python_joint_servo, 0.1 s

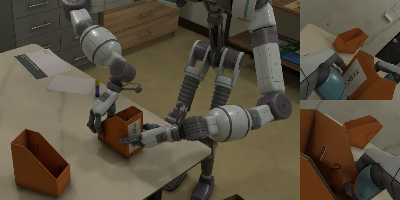R joints 103 41 -101 107 36 -75 96, 749 -136 70, 1 1 -100, 95 -30 1, 1, tips 23 52 149, 29 72 153, 6 74 153. L joints 54 30 -34 91 86 -47 28, 748 5 104, -24 -88 -42, -97 22 9, 67, tips 21 2 153, 22 -116 155, 9 -55 84. Torso joints 454. Base. Camera 1993 700 1153, -76 -38 -53, -49 87 6
right.servo_j([1.806, 0.724, -1.765, 1.859, 0.632, -1.301, 1.682])
right.gripper.move(0.001)
right.move_thumb(0.023, 0.052, 0.149)
right.move_index(0.029, 0.072, 0.153)
right.move_middle(0.006, 0.074, 0.153)
left.servo_j([0.943, 0.521, -0.592, 1.586, 1.493, -0.817, 0.490])
left.gripper.move(0.067)
left.move_thumb(0.021, 0.002, 0.153)
left.move_index(0.022, -0.116, 0.155)
left.move_middle(0.009, -0.055, 0.084)
torso.move(0.454)
base.move(0.000, 0.000, 0.000)

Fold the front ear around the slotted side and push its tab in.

right.servo_j([1.803, 0.722, -1.766, 1.854, 0.633, -1.298, 1.682])
right.gripper.move(0.000)
right.move_thumb(0.023, 0.054, 0.149)
right.move_index(0.029, 0.071, 0.153)
left.servo_j([0.944, 0.520, -0.592, 1.585, 1.493, -0.818, 0.489])
left.gripper.move(0.074)
left.move_thumb(0.021, 0.008, 0.153)
left.move_index(0.022, -0.123, 0.155)
left.move_middle(0.009, -0.055, 0.089)
